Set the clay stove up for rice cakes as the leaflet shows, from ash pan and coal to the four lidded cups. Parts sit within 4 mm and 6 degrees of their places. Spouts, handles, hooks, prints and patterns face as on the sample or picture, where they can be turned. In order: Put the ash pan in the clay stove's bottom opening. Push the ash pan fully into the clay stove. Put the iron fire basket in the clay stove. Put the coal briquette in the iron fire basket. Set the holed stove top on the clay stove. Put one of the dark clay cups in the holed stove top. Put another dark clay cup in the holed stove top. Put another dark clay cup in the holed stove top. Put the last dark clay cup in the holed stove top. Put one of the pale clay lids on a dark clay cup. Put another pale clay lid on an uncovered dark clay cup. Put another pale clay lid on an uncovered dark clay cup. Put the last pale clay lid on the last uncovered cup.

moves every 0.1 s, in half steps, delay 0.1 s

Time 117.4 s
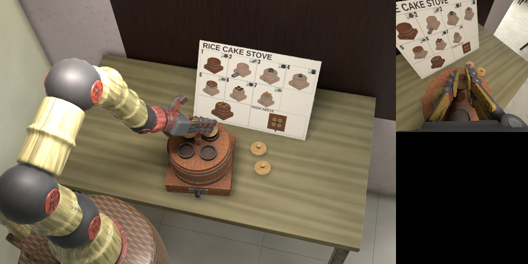C557 R486837470562569536561486422015e427694402

hold
R500498497
R501506499
R503516500
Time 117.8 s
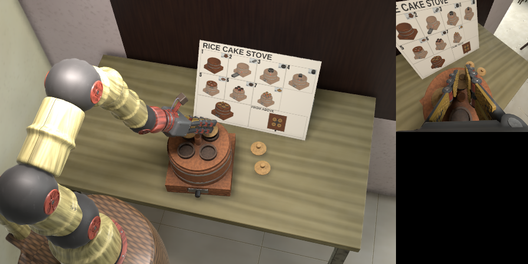C557 R486837470562569536561486422015e427694402

R503520500
R501518499
R500508497
hold
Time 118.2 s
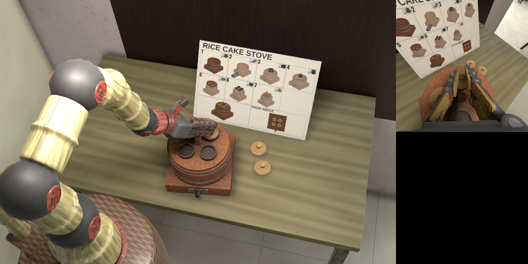C557 R486841471562569536561486422015e428698405

R500498494
hold
hold
hold
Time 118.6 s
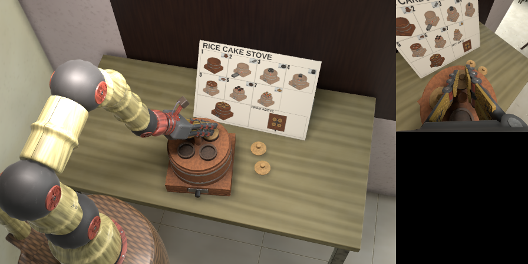C557 R486841471562569536561486422015e428698405

hold
R500500497
hold
hold
R500496497
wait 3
R503498497500500500513
hold
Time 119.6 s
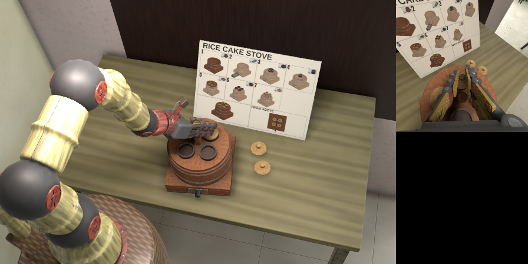C557 R486841471562569536561486422015e428698405

hold
hold
R500496497
R500496497
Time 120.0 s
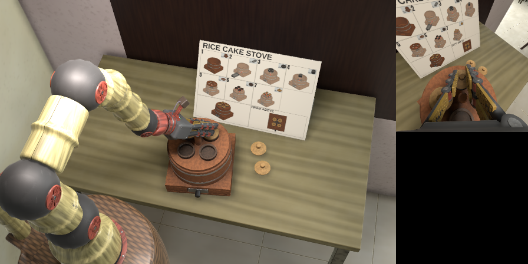C557 R486842471562569536561486422025e428698405

hold
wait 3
R500488497
R503478497500502500510
R510476495500506500500
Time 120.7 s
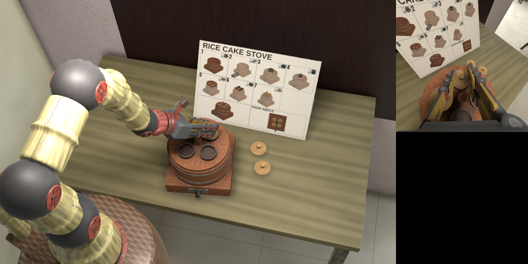C557 R486841471562569536561486422028e428698404

R518480495500512500500
R531488493500522500500
R541494491500530500500
R548498489500534500500
